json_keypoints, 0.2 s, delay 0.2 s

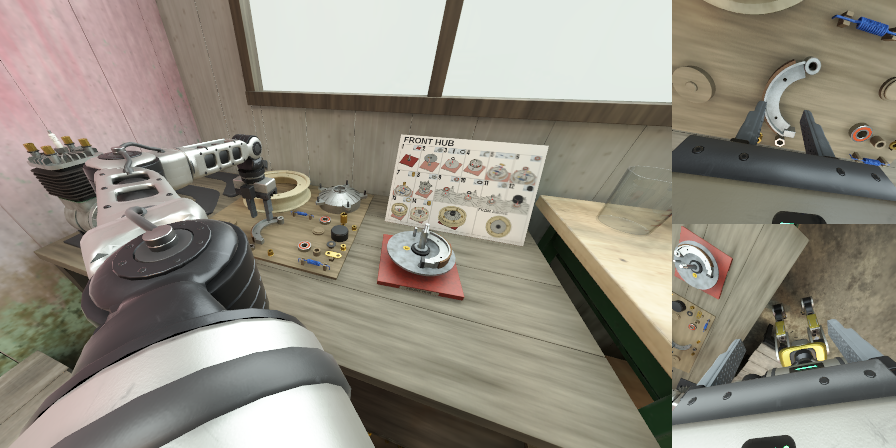R 340 25 488, 0 0 -100, 0 -100 0, 110. L 186 709 73, 0 0 -100, 65 -76 0, 46. Base. Head 60 35. Camera 85 76 448, 42 71 -57, 86 -51 0
{"right": {"points": [340.2, 25.0, 608.1, 340.3, 90.1, 488.2, 340.3, -39.9, 488.0]}, "left": {"points": [186.1, 709.5, 192.6, 207.7, 684.2, 72.6, 164.5, 734.4, 72.5]}, "base": [0.0, 0.0, 0.000], "head": [1.040, 0.602]}

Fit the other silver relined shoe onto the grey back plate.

{"right": {"points": [340.4, 24.9, 608.0, 340.5, 90.0, 488.1, 340.5, -40.0, 488.0]}, "left": {"points": [173.6, 723.6, 185.1, 195.0, 698.8, 65.0, 151.9, 749.1, 65.3]}, "head": [1.038, 0.601]}
